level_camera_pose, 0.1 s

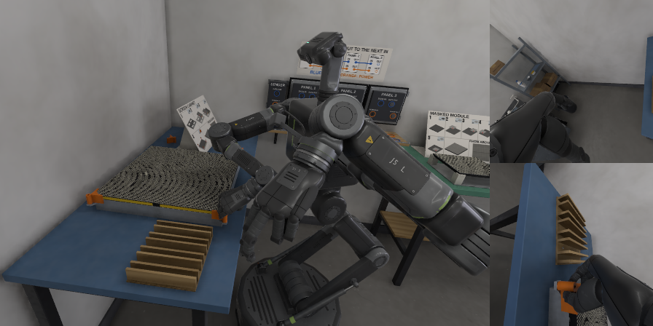R -34 592 758, -37 83 42, -77 -2 -64, 1, tips 15 35 124, 16 57 126, 7 45 62, -10 43 56, -22 42 51. L 66 305 340, 0 100 0, 73 0 69, 95, tips 15 8 124, 24 -101 126, 7 -101 125, -10 -40 66, -22 -39 60. Base. Camera 651, 3 44 90, 100 -7 0
R491648439463583542423498436001t500500500i500500500m500500500r500500500l500500500 L517576335500600500573500569095t500500500i500500500m500500500r500500500l500500500 B500500500

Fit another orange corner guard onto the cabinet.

R492648439463583542423498436003t500499500i500502500 L517576335500600500573500569094
